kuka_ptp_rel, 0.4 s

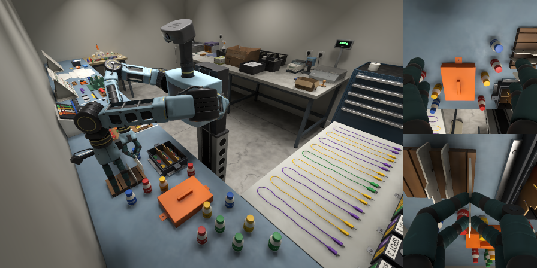R joints 112 29 -124 113 -74 45 70, 405 -28 132, 0 30 -95, -100 -4 -1, 0, tips 19 -6 130, 19 7 130, -19 6 130, -19 -6 130. L joints 127 39 -123 81 -61 87 -57, 534 246 305, 0 0 -100, 0 -100 0, 112, tips 19 66 131, 19 -66 131, -19 -66 131, -19 66 131. Torso joints 716. Base. Camera 563 776 768, -49 -65 -57, -79 62 -3

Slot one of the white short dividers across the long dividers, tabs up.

R: PTP_REL {A1 -3.83, A2 -3.98, A3 7.73, A4 0.01, A5 5.45, A6 9.55, A7 -26.59}
R: SET_thumb({thumb_x 0.0, thumb_y -0.7, thumb_z 1.1})
L: PTP_REL {A1 -0.03, A2 -0.03, A3 0.00, A4 -0.06, A5 0.01, A6 0.00, A7 -0.03}
